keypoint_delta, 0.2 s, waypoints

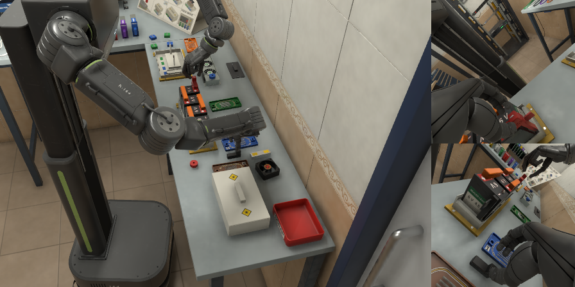R 71 923 959, 0 100 0, -26 0 96, 27, tips 12 20 104, 20 59 105, 5 59 105, -8 33 55, -17 32 50. L -73 839 1233, 0 100 0, 97 0 24, 21, tips 13 -22 105, 20 -56 106, 5 -56 106, -8 -34 54, -18 -33 49. Base. Camera 1886, 0 69 72, 100 -1 0

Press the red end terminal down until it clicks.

R500500500498500504500500495t500500500m500500500r500500499l500500500 L498496502504500501496500499t500500500i500499500m500500500r500500500l500500500 B500500500
